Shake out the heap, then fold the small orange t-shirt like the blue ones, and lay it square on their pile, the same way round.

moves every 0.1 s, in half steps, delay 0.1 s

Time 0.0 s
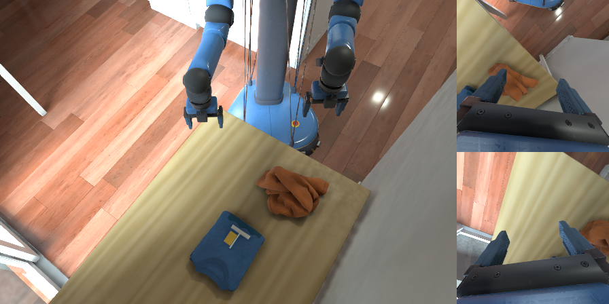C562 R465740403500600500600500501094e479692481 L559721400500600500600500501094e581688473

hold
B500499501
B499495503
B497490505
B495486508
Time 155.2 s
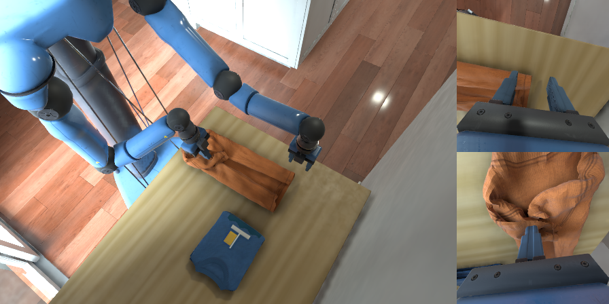C562 R463777391530595490552493585000e375755379 L547767377499600500584501445055e485716427

R496524503 L500500498
R498514502 L500500498
L498500498
R500500500
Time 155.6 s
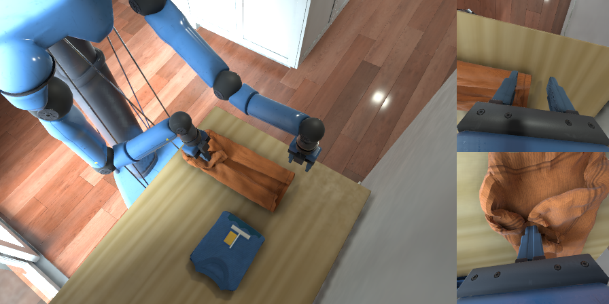C562 R463781391529595490552493585000e374755379 L547768377499600500584501445055e485716426

hold
hold
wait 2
R498488498500498498500
R497472494497496496500
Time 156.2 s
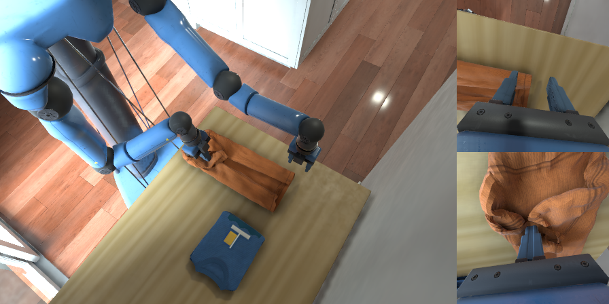C562 R463780391529595491552493585000e374755379 L547768377499600500584501445055e485716426

R497462492495496493500
R496458490495496491500
R496462488495496495500
R498466484497494496510
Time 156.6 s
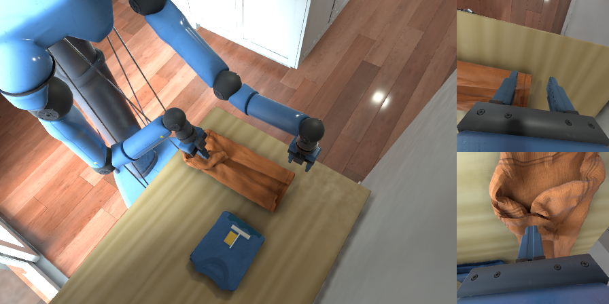C562 R462772389534593489549493587000e373755379 L547768377499600500584501445055e485716426

R503472477499494496507
R505478467502494498514
R507478456504494499500
R510478446506494501514
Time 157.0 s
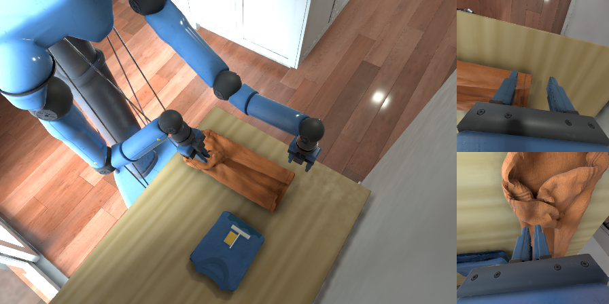C562 R463766383537593491545491589010e374755379 L547768377499600500584501445055e485716426

R509480444506494501500
R510482446506494501526
R507486454506496499500
R505488465504496499500
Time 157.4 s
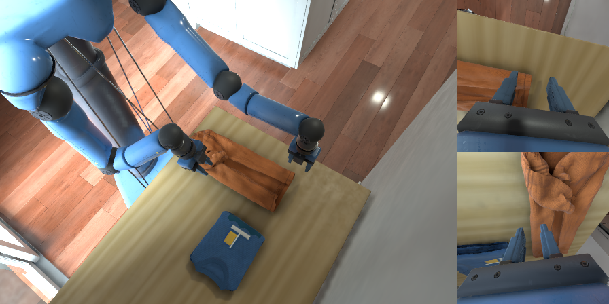C562 R465762371536593497540487591030e379755378 L547768377499600500584501445055e485716426

R501492482
hold
R500500500
hold
R502500500
R510502496498494502500 L498500498
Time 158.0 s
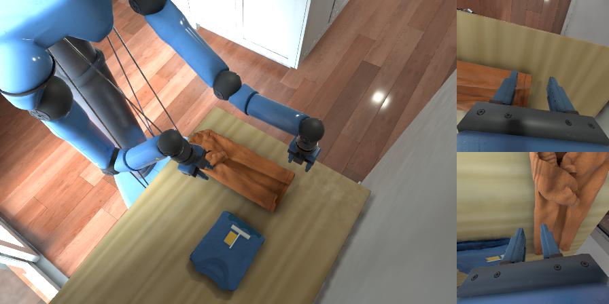C562 R466761367536593499539486591030e381755377 L547768377499600500584501445055e485716426

R517502493496488503503 L497500496
R523502490497482505500 L497500496
R526504488497480505500 L497500496
R530504487497478505500 L495500497
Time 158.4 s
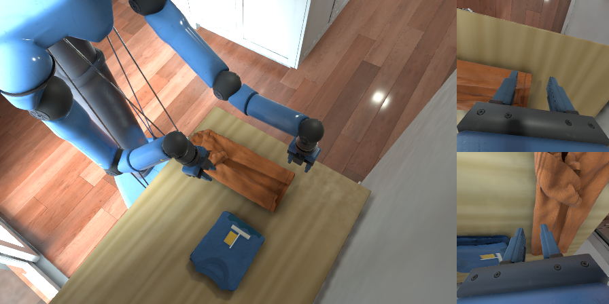C562 R469761366534594500531488594030e386754377 L546768376499600500584501445055e484716426

R534504485497476505505 L495500497
R536504484495474505500 L495502497
R538506484495472507500 L495502495
R542506481495470507500 L495500495
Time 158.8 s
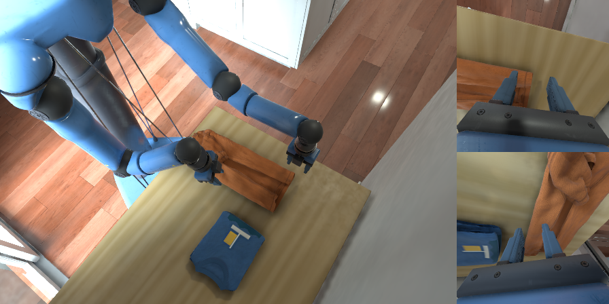C562 R478763362529595504511493599035e397752373 L545768375499600500584501445055e484716426

R543506479495470507504 L495500495
R543506479493468507500 L493500495
R544506481493468507500 L493502495500500500497
R544506481495468507500 L493502495
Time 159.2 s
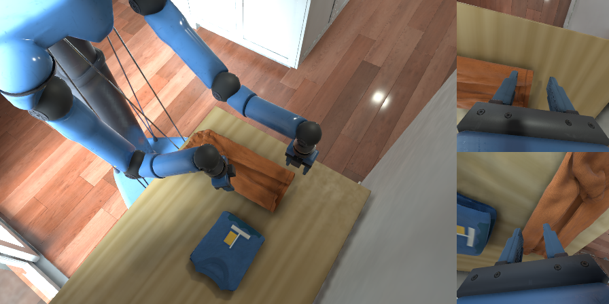C562 R488765358522597506487497599039e409747370 L544768374499600500584501445055e483716425

R545506479495466507504 L495500493
R547506476493466507500 L495500493
R545506477493468507500 L495502495
R543506479493468505500 L493502497
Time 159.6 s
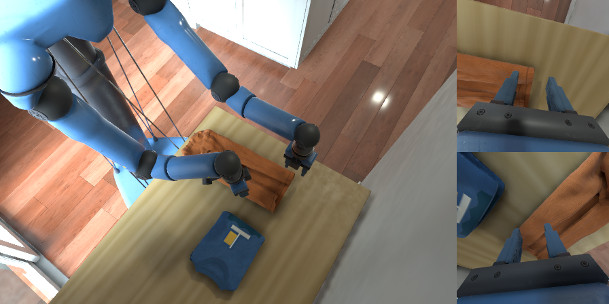C562 R497766354516599506465500594043e417743368 L543769373499600500584501445052e483716424

R543504479495468505504 L493500495500500498500
R541504479495470507500 L493500495
R541504479495470507500 L495500495
R540504482495472505500 L495500495
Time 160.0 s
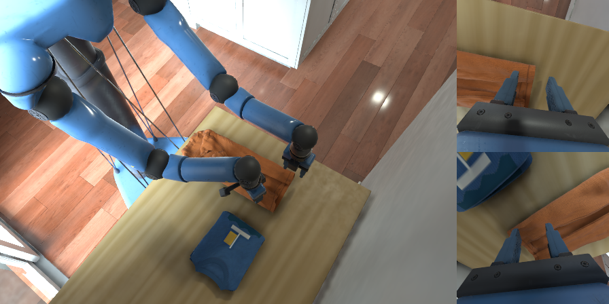C562 R506768349509599505443501582047e428735365 L542769372500600500584500445052e482717424

R536504482495474505503 L495500495
R534504485495476505500 L495502497
R532504485495478505500 L495500497
R528504485494480503500 L495500497
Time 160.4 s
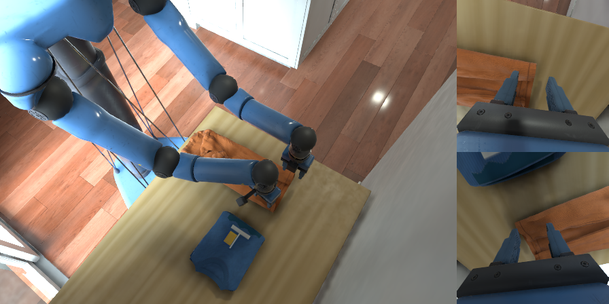C562 R515769345503600503427500568050e437727363 L541769371500600500584500445052e481717424

R522502488496482503500
R519502491498486502500 L498500498
R515500492498488502503 L498500498
hold
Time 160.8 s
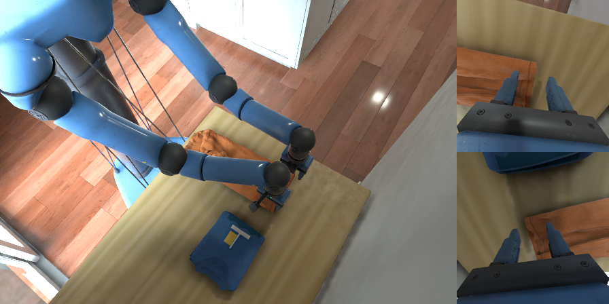C562 R521770343500600501418500558050e443720361 L540770370500600500584500445052e481717423

R502498500
hold
hold
hold
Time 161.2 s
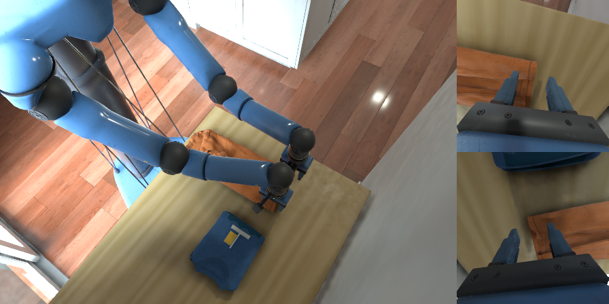C562 R522770342500600500417500555053e444718361 L540770370500600500584500445052e481717423

hold
R500508500 L500508500500500502500
R502518500500500502500 L500516498
R504526499503500504500 L502524498503500504500
R504528499503500504497 L502528498503500506500
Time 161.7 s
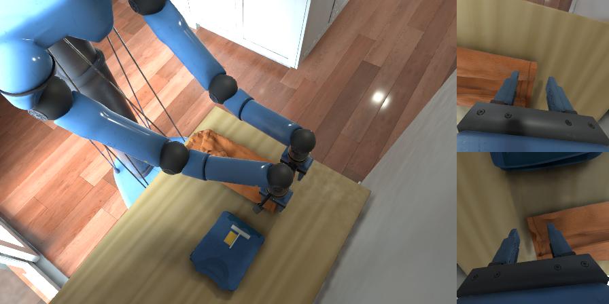C562 R522772342499600500417499555053e445717361 L540771370499600500584501445052e481716423

R504532499503500504500 L501530496503500504500
R504532499503500504500 L501532496503500504500
R502530500503500504500 L501530496503500504500
R504526499503500504500 L502528498503500504497
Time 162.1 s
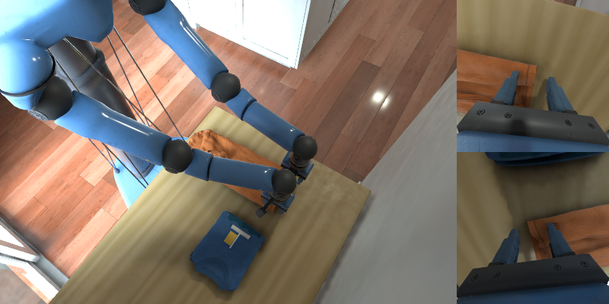C562 R523779342495600502417495555050e448712360 L541779369496600503583505445052e484710420

R504522499503500504500 L502522498
R502516500502500502500 L500512500500500502500e525432478
R500508500 Le516448485
hold
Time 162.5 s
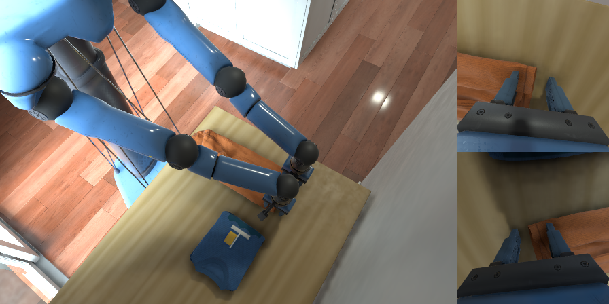C562 R523784342493600504417492555050e454701358 L541784369493600504583508445049e489698416

hold
L500500500
hold
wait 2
R498500500500500500492 L498500500500500500492e491532507
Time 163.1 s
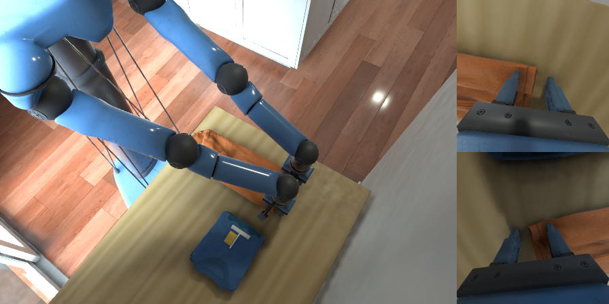C562 R523784342493600505417492555050e454701358 L541784369493600504583508445049e490695416

R496500503500500500483 L496500503500500500484e480562517
R495500505 L493500505
R493500505500500500476 L493498505500500500476
R492500503 L495498505
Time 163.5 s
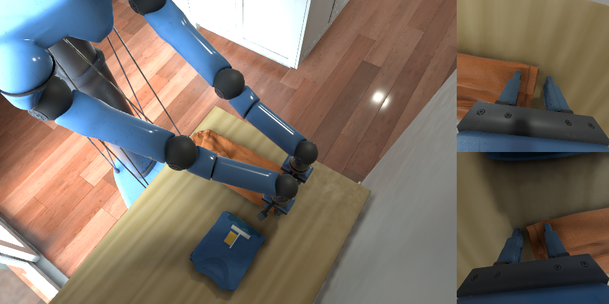C562 R523784342493600505417492555028e451707359 L540783369493600504583508445029e486707419

R494502503500500500490 L494500503500500500490
R494502503 L494500503
R494500503500500500492 L494500503500500500492
R495502505 L495500505500500500492
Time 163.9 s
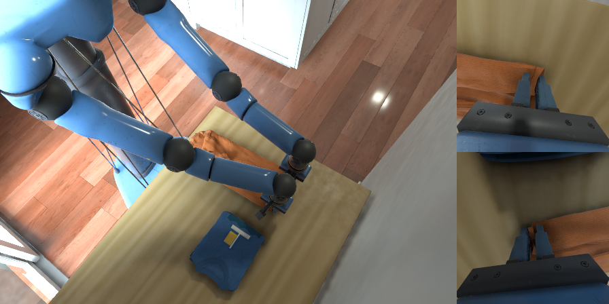C562 R521784343493600505417492555016e449710359 L539783370493600504583508445015e484710420

R495502505 L495500505500500500495
R495500505 L494500503
R495502505500500500495 L494500503
R496502503
